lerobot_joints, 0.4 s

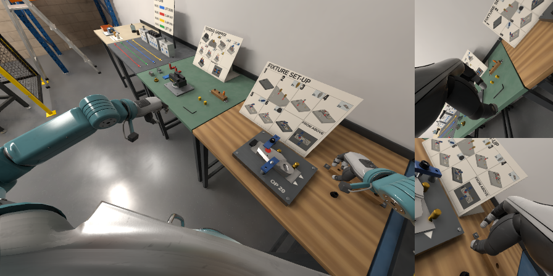R joints -2 59 -8 127 21 -63 47, 440 -365 118, 21 -7 -97, 97 -9 22, 18, tips 15 23 125, 15 70 125, 7 44 74. L joints 7 65 -9 129 38 -49 17, 467 310 192, 41 7 -91, -83 45 -34, 24, tips 15 -20 124, 15 -74 125, 6 -44 74. Torso joints 404. Base. Camera 112 20 574, 60 16 -78, 26 -97 0
{"right_j1.pos": -2.2, "right_j2.pos": 59.5, "right_j3.pos": -7.9, "right_j4.pos": 127.1, "right_j5.pos": 20.8, "right_j6.pos": -62.5, "right_j7.pos": 47.0, "right_grip.pos": 19, "right_thumb_x.pos": 14.8, "right_thumb_y.pos": 23.5, "right_thumb_z.pos": 124.6, "right_index_x.pos": 15.1, "right_index_y.pos": 70.3, "right_index_z.pos": 125.1, "right_middle_x.pos": 6.6, "right_middle_y.pos": 43.5, "right_middle_z.pos": 74.5, "left_j1.pos": 6.5, "left_j2.pos": 65.0, "left_j3.pos": -9.2, "left_j4.pos": 129.1, "left_j5.pos": 38.2, "left_j6.pos": -48.7, "left_j7.pos": 17.1, "left_grip.pos": 25, "left_thumb_x.pos": 14.9, "left_thumb_y.pos": -19.8, "left_thumb_z.pos": 123.9, "left_index_x.pos": 15.0, "left_index_y.pos": -73.5, "left_index_z.pos": 125.0, "left_middle_x.pos": 6.2, "left_middle_y.pos": -43.6, "left_middle_z.pos": 73.9, "t1.pos": 403.8, "forward.pos": 0.0, "left.pos": 0.0, "turn_left.pos": 0.0}

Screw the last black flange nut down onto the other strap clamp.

{"right_j1.pos": -19.8, "right_j2.pos": 70.4, "right_j3.pos": -1.2, "right_j4.pos": 116.5, "right_j5.pos": 32.3, "right_j6.pos": -39.4, "right_j7.pos": 38.0, "right_grip.pos": 19, "right_thumb_x.pos": 15.0, "right_thumb_y.pos": 23.4, "right_thumb_z.pos": 123.8, "right_index_x.pos": 14.6, "right_index_y.pos": 69.9, "right_index_z.pos": 125.1, "right_middle_x.pos": 6.5, "right_middle_y.pos": 43.5, "right_middle_z.pos": 73.6, "left_j1.pos": 6.6, "left_j2.pos": 65.0, "left_j3.pos": -9.2, "left_j4.pos": 129.1, "left_j5.pos": 38.1, "left_j6.pos": -48.8, "left_j7.pos": 17.1, "left_grip.pos": 25, "left_thumb_x.pos": 14.7, "left_thumb_y.pos": -19.6, "left_thumb_z.pos": 123.9, "left_index_x.pos": 14.9, "left_index_y.pos": -73.4, "left_index_z.pos": 125.0, "left_middle_x.pos": 6.2, "left_middle_y.pos": -43.6, "left_middle_z.pos": 73.4, "t1.pos": 403.8, "forward.pos": 0.0, "left.pos": 0.0, "turn_left.pos": 0.0}
